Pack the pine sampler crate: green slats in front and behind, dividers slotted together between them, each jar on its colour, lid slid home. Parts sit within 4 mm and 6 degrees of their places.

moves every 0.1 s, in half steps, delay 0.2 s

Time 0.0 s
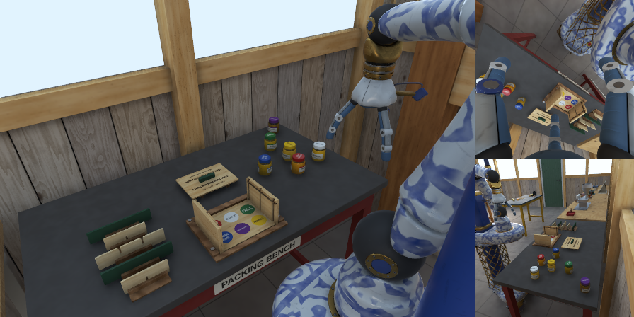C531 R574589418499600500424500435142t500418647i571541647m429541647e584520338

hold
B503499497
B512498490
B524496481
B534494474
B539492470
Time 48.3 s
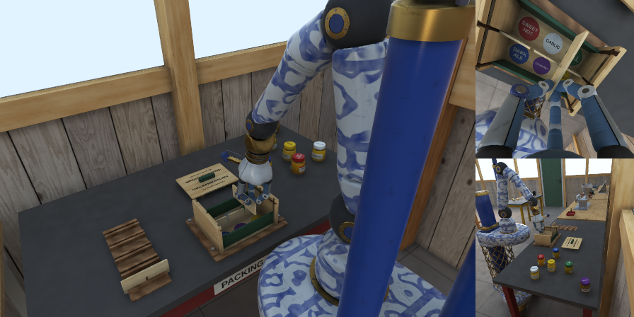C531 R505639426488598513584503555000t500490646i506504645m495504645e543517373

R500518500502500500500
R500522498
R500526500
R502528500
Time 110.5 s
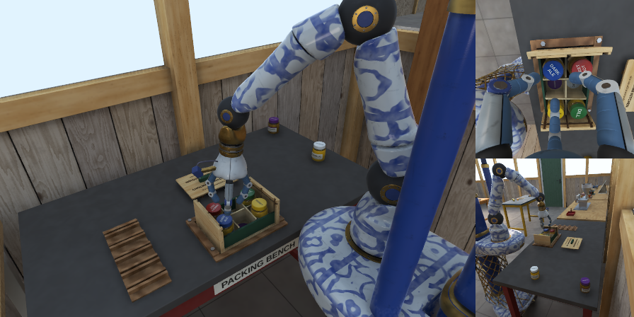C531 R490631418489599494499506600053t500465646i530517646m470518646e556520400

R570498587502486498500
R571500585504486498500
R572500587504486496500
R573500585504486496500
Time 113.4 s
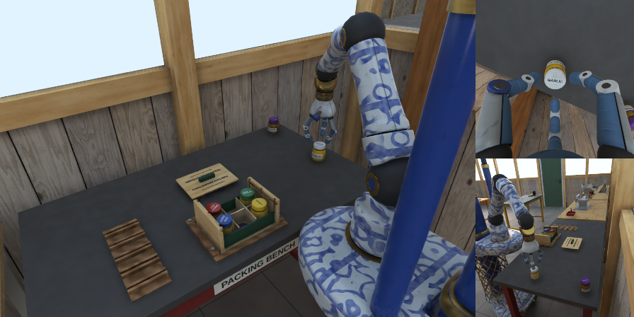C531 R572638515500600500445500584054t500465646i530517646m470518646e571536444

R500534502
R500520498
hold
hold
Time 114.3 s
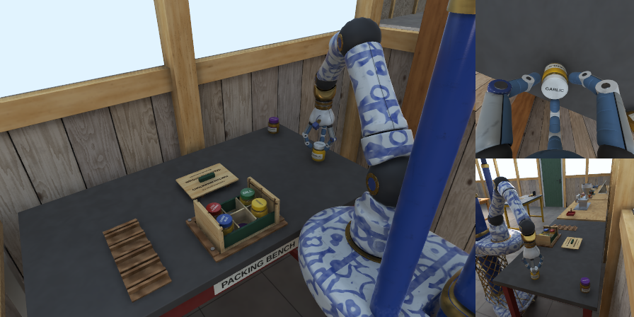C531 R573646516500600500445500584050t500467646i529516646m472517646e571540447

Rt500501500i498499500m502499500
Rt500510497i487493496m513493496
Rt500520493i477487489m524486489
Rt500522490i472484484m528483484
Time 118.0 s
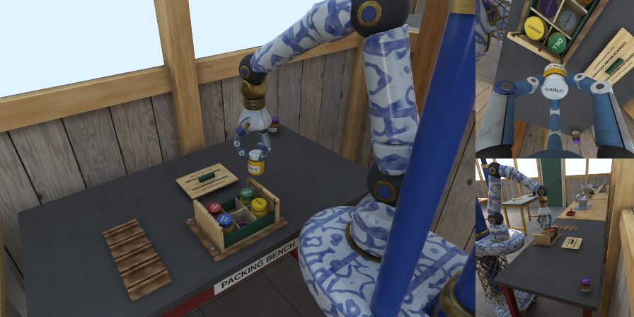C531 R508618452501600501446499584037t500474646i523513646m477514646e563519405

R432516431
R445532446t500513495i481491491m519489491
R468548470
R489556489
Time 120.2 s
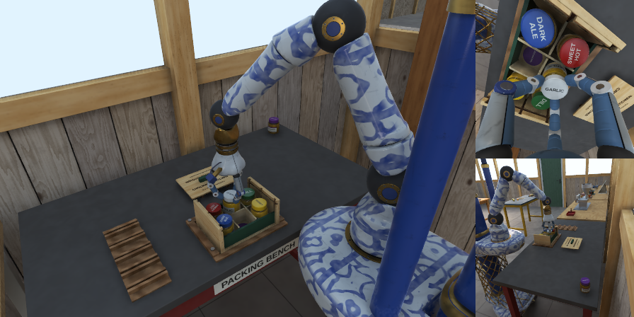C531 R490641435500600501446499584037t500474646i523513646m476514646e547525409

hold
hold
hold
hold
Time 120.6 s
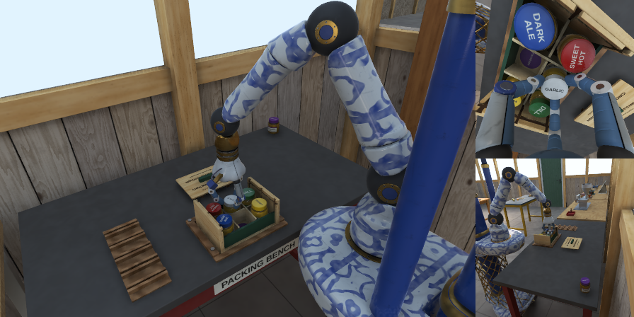C531 R490644435500600501446499584037t500474646i523513646m476514646e545527411

hold
R500500500t500507498i490495496m510494496
R500502500t500500501i499500500m501500500
Rt500499500i501500500m499500500
Rt500498500i501501500m499501500
Rt500498499i502501500m499501500
Rt500497500i502501500m498501500
Ri502501500m498501500
Ri502501500
R500496500t500498500i503502500m498501500
R500478500t500492500i507504500m493504500
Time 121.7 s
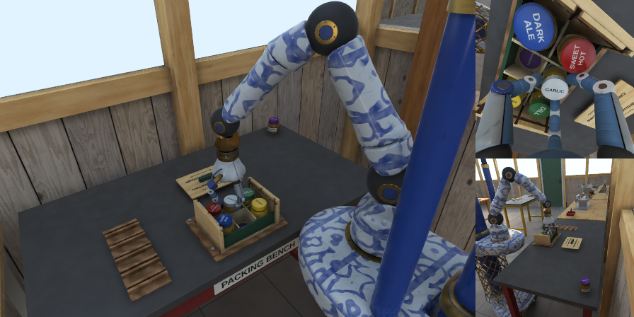C531 R490645435500600501446499584046t500469646i526515646m473516647e544527411

R502456502t500490500i509505500m491505500
R505434514m493504500
R512426533504502500500t500495500
R522446564506506502500
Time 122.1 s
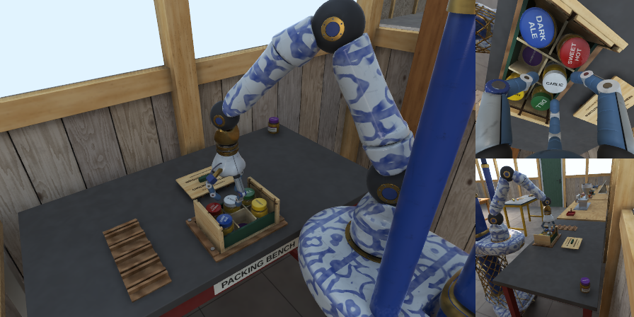C531 R490639435500600501446499584062t500461646i533519646m466520647e547525409

R530474590510506503500
R533494606510508503500
R533500608512508503500
R535500607512508503500
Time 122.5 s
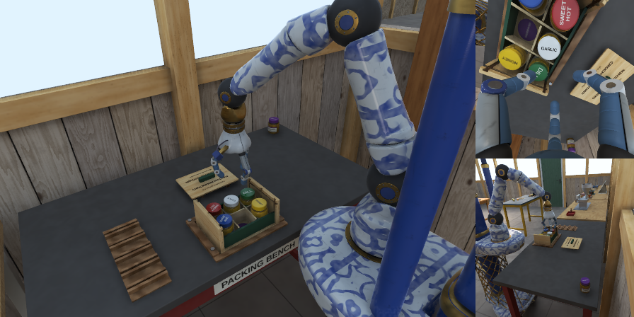C531 R495629450498600506449494586067t500458646i536521646m464521647e553523409

R535500605512508503500
R535500607512508503500
R535500607512506505500
R535500605512506505500
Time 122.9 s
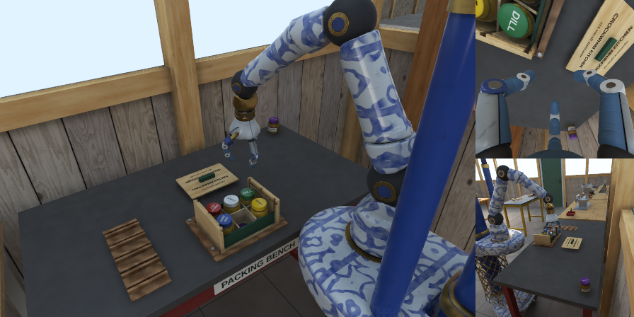C531 R502629472497599514454486588067t500458646i536521646m464521647e554524415

R535500607514508505500
R535500607514508505500
R535500607512508505500
R535500607512508505500
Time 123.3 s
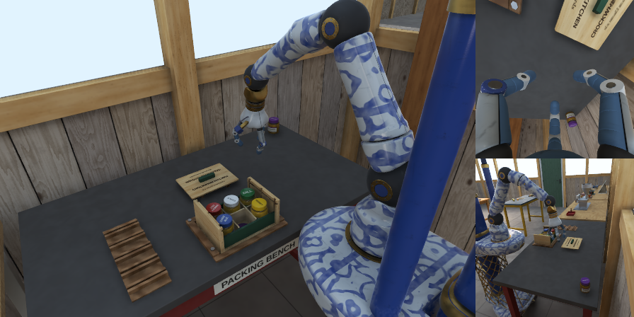C531 R510629495495597522459478589067t500458646i536521646m464521647e554527423

R535500607512508505500
R533500606512506505500
R535500607512506505500
R535500607514508505500
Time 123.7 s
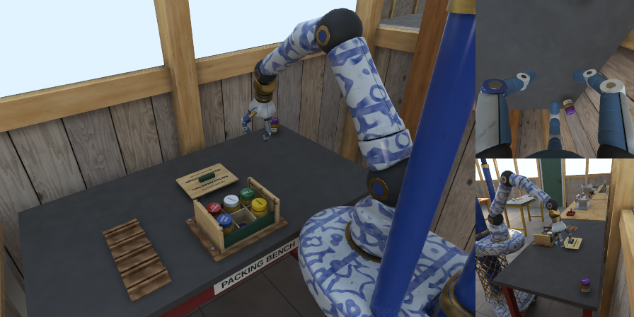C531 R517629517493595529465470589067t500458646i536521646m464521647e555533433

R533500604514508507500
R533500604512506507500
R533500606512506507500
R533500606514508507500
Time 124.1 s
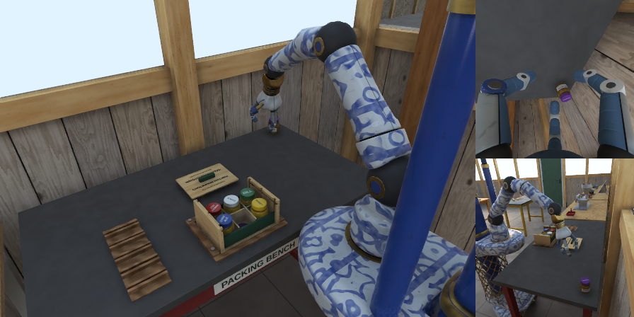C531 R525629539491593537470462588067t500458646i536521646m464521647e556540444

R533500604514508507500
R533506604512506507500
R530514596512506507500
R519526569
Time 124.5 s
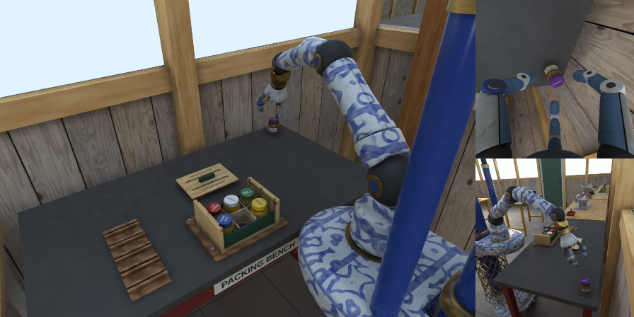C531 R532629562490589544476455586067t500458646i536521646m464521647e559553456

R509532539506502502500
R503522516
R500508506
hold
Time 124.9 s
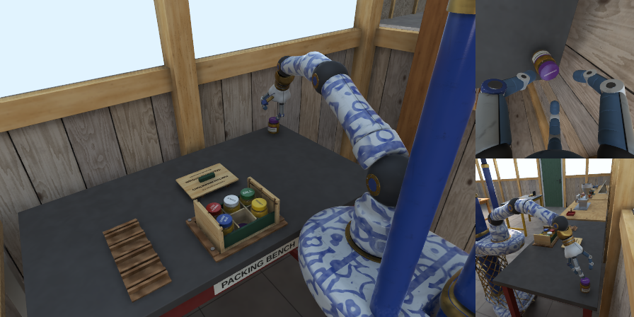C531 R536634574489587548479451584067t500458646i536521646m464521647e562568465

hold
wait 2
R500514502
R498530506
R497544508
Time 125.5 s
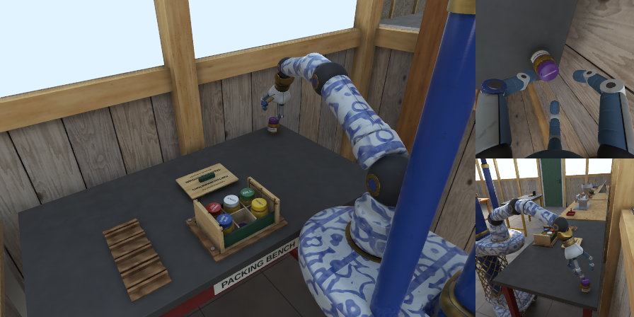C531 R536635575488587549480450584067t500458646i536521646m464521647e562569466

R496548506
R498552502
R500552500
R500542500
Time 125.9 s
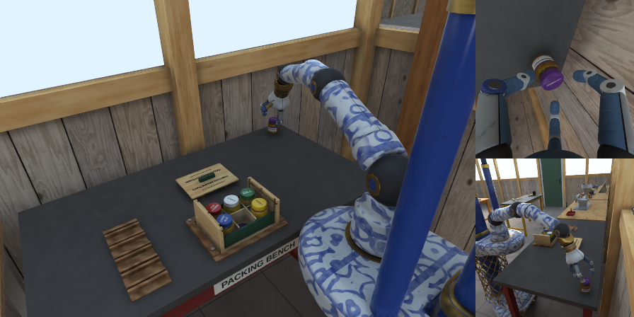C531 R536643576488587549480450584067t500458646i536521646m464521647e561574467

R500532498
R500516498
hold
hold
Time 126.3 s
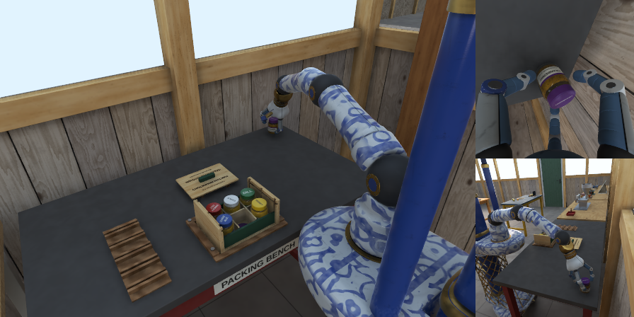C531 R536652576488587549480450584067t500458646i536521646m464521647e561578469

hold
R500500502t500502500i498499500m502499500
Rt500508500i493496500m504497500
Rt500510500i492495500
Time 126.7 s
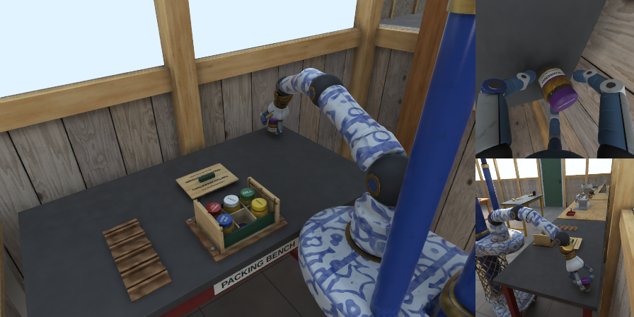C531 R536653576488587549480450584067t500458646i536521646m464521647e561578469

Rt500504500i496498500m504497500
Rt500504500i496498500m505498500
Rm505498500
Rt500506499i492496498m508496498
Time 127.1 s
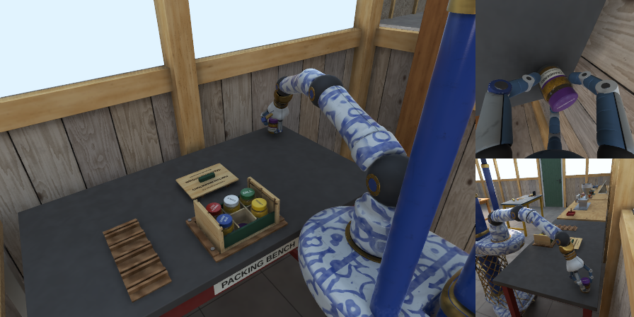C531 R536653576488587549480450584054t500466646i530517646m468518647e561579469

Rt500512496i484491494m515491494
Rt500514495i481489492m518489492
R500498498t500511496i485491494m514492494
R498484494t500509498i488493496m512494496
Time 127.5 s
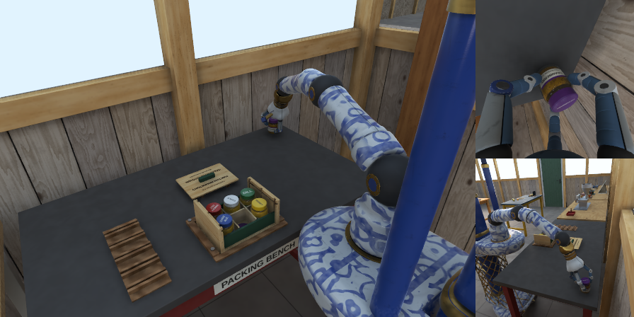C531 R536653576488587549480450584048t500469646i527516646m471516646e561579469

R495472484498500500500t500508498i489494497m511495497
R487470457494500500500t500507498i489496497m510496497
R479480430490500497500t500505498i490497497m509497498
R474488414488500497500t500504498i492498497m508498498
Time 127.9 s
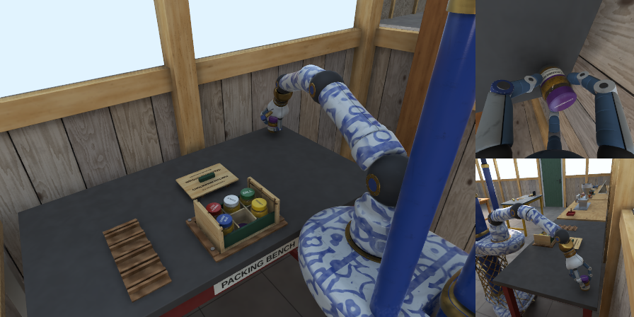C531 R535649574488587548480451585047t500470646i528514646m471515646e561575468

R474494412486500497500t500503499i493498498m507499498
R477502420488500497500m507499498
R482510439490500497500t500504499i491497498m508498498
R490518463494500498500m509497498
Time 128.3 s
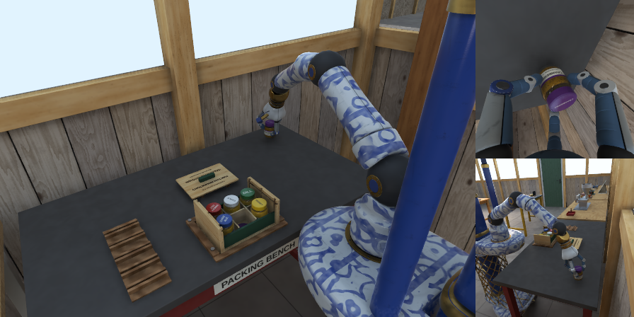C531 R530648556490591541479458588048t500469646i528515646m471516646e557560460

R497520486i490497497
R500512498498500500500i491497497m509498498
Ri491498497m508498498
R500498500t500503499i492498498
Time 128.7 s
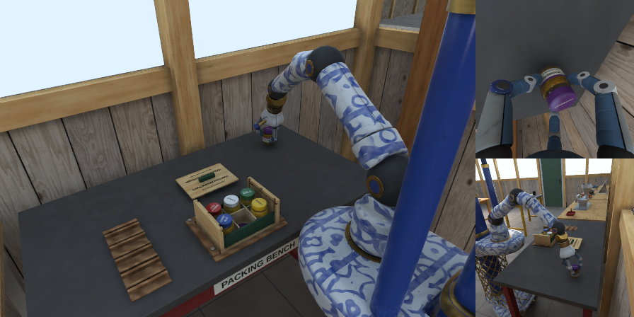C531 R528652550491592538479461590047t500469646i528515646m471516646e555557457

Ri492499498m508499498
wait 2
R500504498t500501500i496499499m504499499
R500506498502500500500t500499500i500499500m500499500
Ri501500500m499500500
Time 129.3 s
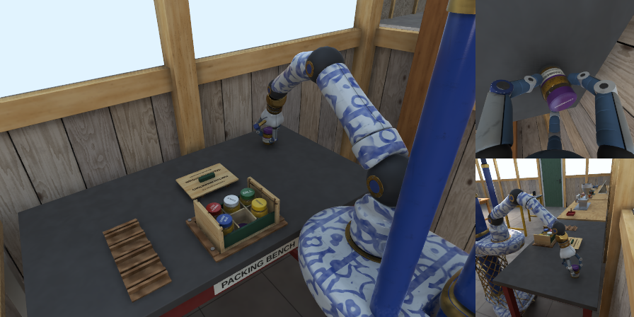C531 R528652550491592538479461590048t500470646i528516646m471516646e555557457

Rt500498500i501501500m499501500
Rt500497500i502501500m498501500
Rt500497500i502502500m498502500
Rt500492500i507504500m494504500
Rt500492501i506504500m495503500
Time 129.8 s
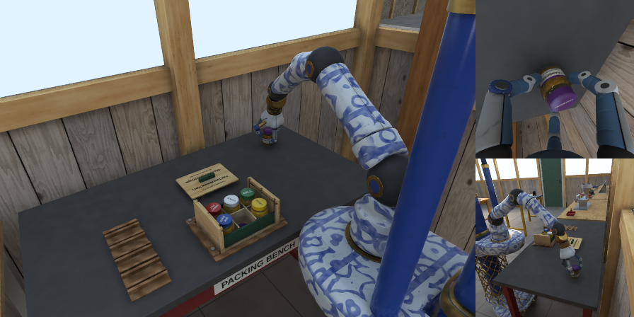C531 R528652550491592538479461589052t500468646i529516646m469517646e555557457

hold
Rm499501500
Rt500503500i497499500m503499500
R500496502496494498500i496498499m504498499
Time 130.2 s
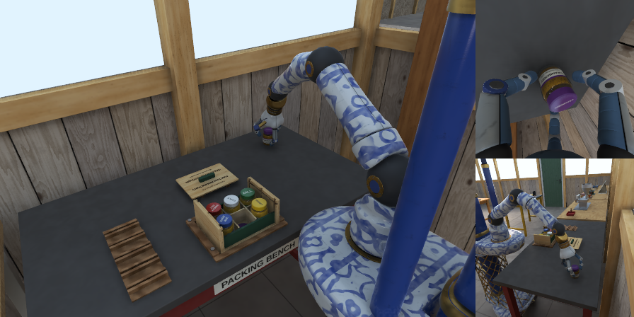C531 R528653550491592538479461589066t500459647i535520647m464520646e555557457

R500490502492486495500t500510498i487493497m513493497
R502484506488478493500t500501500i499500500m501500500
R502478506484472493500t500507499i492495499m508496499
R502476506482470493500t500497501i504502502m497502502
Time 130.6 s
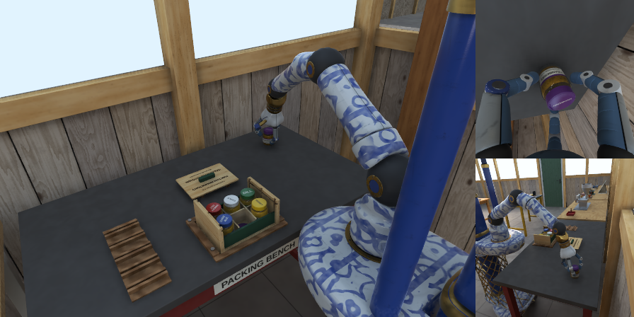C531 R528651550491593534472465589052t500465646i529517645m470517645e556558458

R500478506482470493500i503502501
R500484506484476495500i505503501
R502488504490482497500m498501500
R502494500494490500500
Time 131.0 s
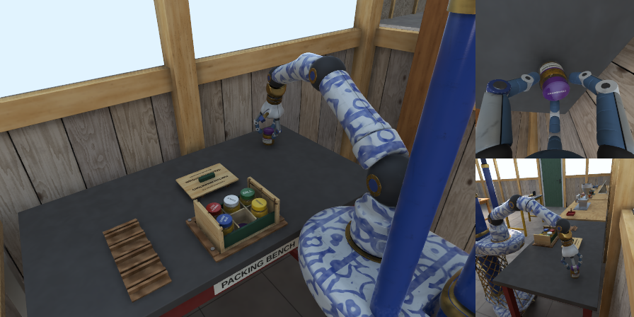C531 R528647551490597521452477585055t500464646i531518647m469518647e559564463

hold
hold
hold
Rt500503500i498499500m503499500
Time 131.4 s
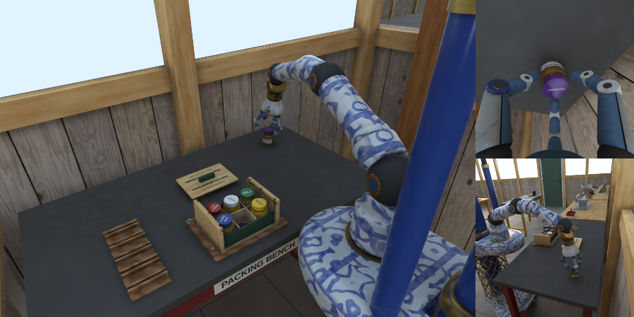C531 R528646551489598516447481582058t500463647i532519647m468518647e560569465

Rt500508500i493496500m507496500
R500500502t500507500i495497500m505497500
Rt500506498i491495497m509495497
Rt500501500i499499500m502499500
R500500498t500504500i499500500m504498500
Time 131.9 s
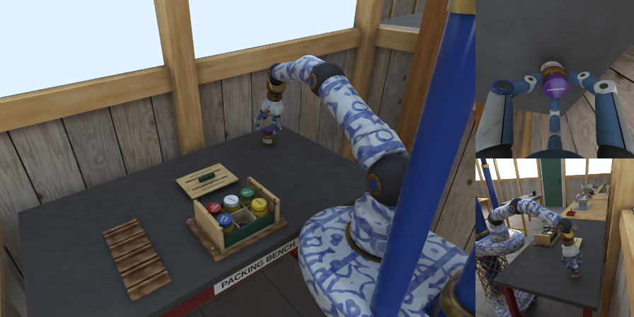C531 R528646551489598516447481582046t500470646i527516647m473516647e559569465

Rt500504499i495497499m504497499
R500500500t500512496i483490493m516490493
Rt500520491i473484485m526485485
R500496500t500520491m526485485
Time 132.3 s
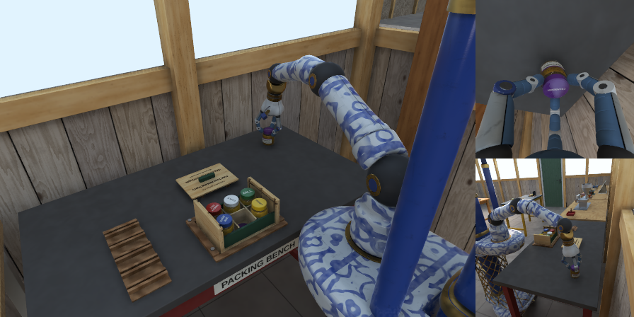C531 R528646551489598516447481582041t500472646i525515646m476514646e559569465

R500482500i475486486m525487486
R500466500t500519491i476486487m524487487
R500456498
R500458498t500518492
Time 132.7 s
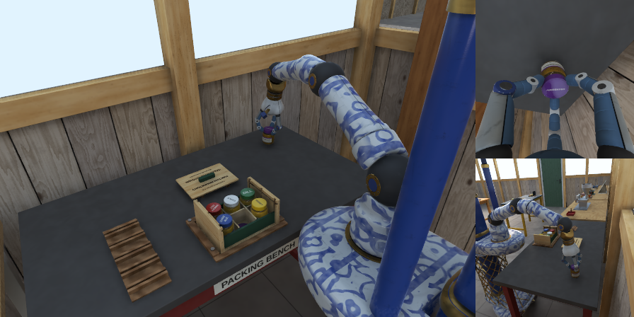C531 R528644551489598516447481582037t500473645i524514645m478513645e559569465

R500472500
hold
hold
hold
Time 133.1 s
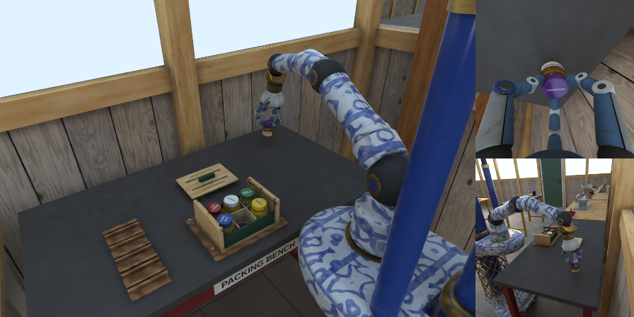C531 R528637551489598516447481582037t500473645i524514645m478513645e560566464

R502478496
R503454492
R503426484
R500412474
R494424445
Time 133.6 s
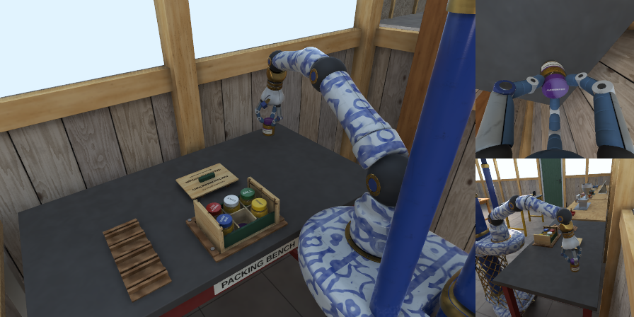C531 R528633550489598516447481582037t500473645i524514645m478513645e560564463

R485448419
R481474400
R477490396498500498500
R475498394
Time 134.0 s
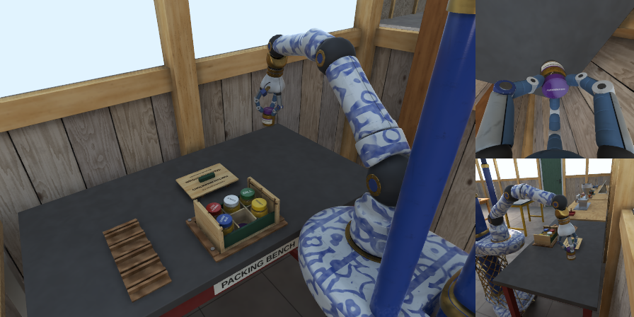C531 R527619540489598517447480582037t500473645i524514645m478513645e561549453

R475498394
R477498394
R477498394
R475498394
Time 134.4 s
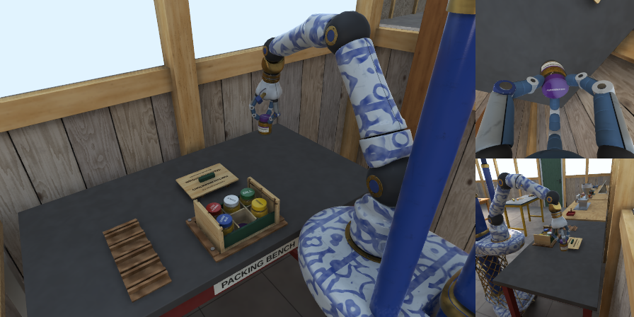C531 R522618518490598517447481582037t500473645i524514645m478513645e562533437

R475498396496500498500
R475498394
R475498394
R475498394
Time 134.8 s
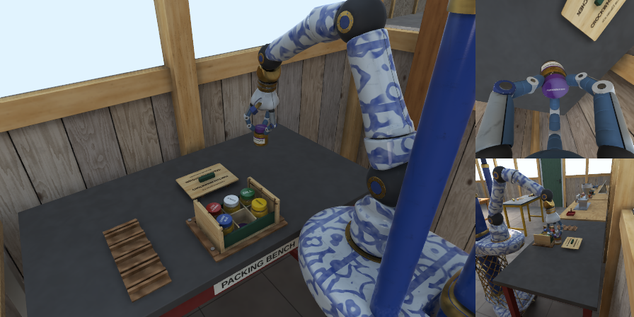C531 R516618496490598516447481583037t500473645i524514645m478513645e563525423

R477498396
R477498396
R475498396
R475498396496500500500
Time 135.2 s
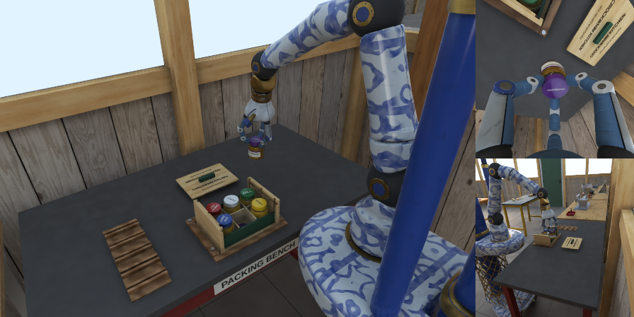C531 R511618474491598516447482583037t500473645i524514645m478513645e565520410

R475498396
R475498396
R475498394498498498500
R475498396
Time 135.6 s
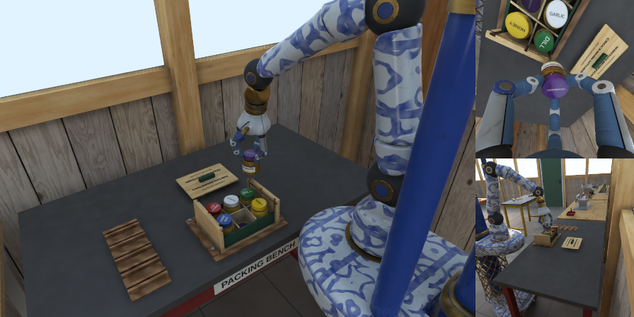C531 R506618452491598515447483583037t500473645i524514645m478513645e568517400

R477502398
R482518417
R486538437
R492552467
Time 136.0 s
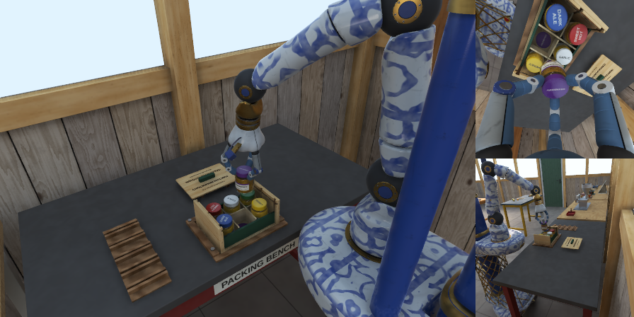C531 R500618430491599515446483583037t500473645i524514645m478513645e571517394

R497552488
R500544498
R500532500
R502516500
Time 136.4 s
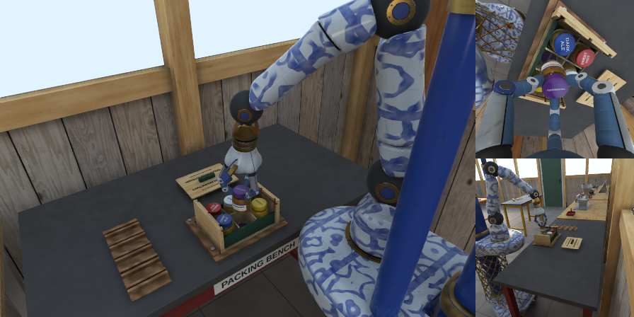C531 R498628422492599514446484583037t500473645i524514645m478513645e566517396

hold
hold
hold
hold
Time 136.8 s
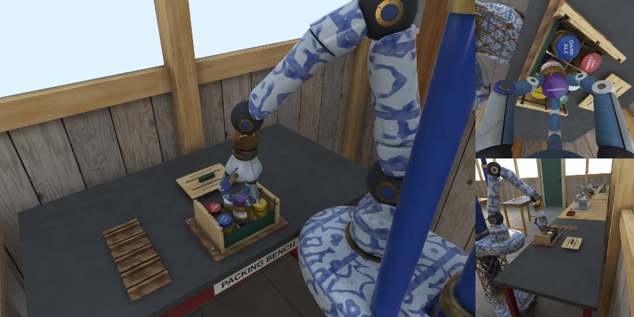C531 R498632422492599514446484583037t500473645i524514645m478513645e563518398

R500504502498500500500t500519491i475487487m524488487
R500512502496500500500
R500522502
R500530500
R500536498
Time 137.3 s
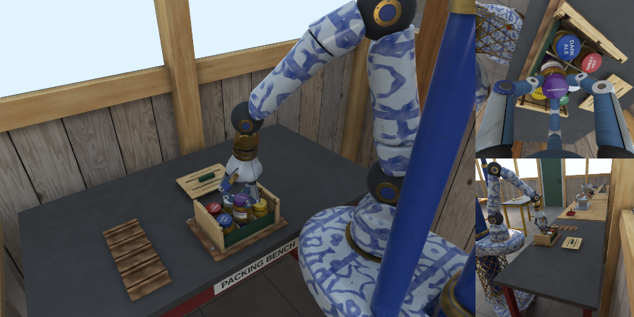C531 R498634422492599512446485583037t500474645i524514645m478513645e563518399

R500540498
R502534500
R502524500
R500510500
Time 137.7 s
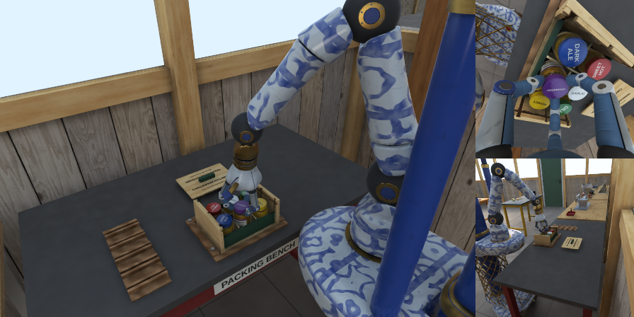C531 R498641422492599512446485583037t500474645i524514645m478513645e557520402

hold
R500498500
hold
hold
